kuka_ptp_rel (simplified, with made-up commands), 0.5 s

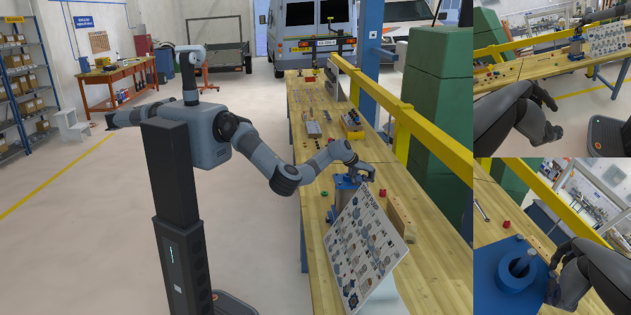R joints -28 62 14 113 29 -62 58, 439 -584 221, 5 -5 -100, 74 -67 7, 7, tips 17 29 107, 25 60 108, 6 44 72, -13 40 64. L joints -39 76 34 118 124 -77 -36, 335 382 283, -33 -27 -90, -65 76 0, 15, tips 17 -24 124, 25 -69 125, 6 -44 75, -13 -40 67. Torso joints 803. Base. Camera -907 -1045 933, 70 60 -38, 63 -77 -7

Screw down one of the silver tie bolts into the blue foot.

R: PTP_REL {A1 -4.12, A2 12.17, A3 6.63, A4 -11.77, A5 56.34, A6 16.07, A7 -69.93}
R: GRIP(2.1)
R: SET_thumb({thumb_x 1.0, thumb_y 5.9, thumb_z 0.7})
R: SET_index({index_x -0.6, index_y -3.1, index_z 0.7})
R: SET_middle({middle_x 0.0, middle_y 0.0, middle_z 2.9})
R: SET_ring({ring_x 0.0, ring_y 0.0, ring_z 3.1})
L: PTP_REL {A1 0.11, A2 0.08, A3 -0.12, A4 -0.13, A5 0.04, A6 0.00, A7 -0.04}
L: GRIP(15.7)
SET_base({forward -0.1, left 0.0, turn_left -0.04})
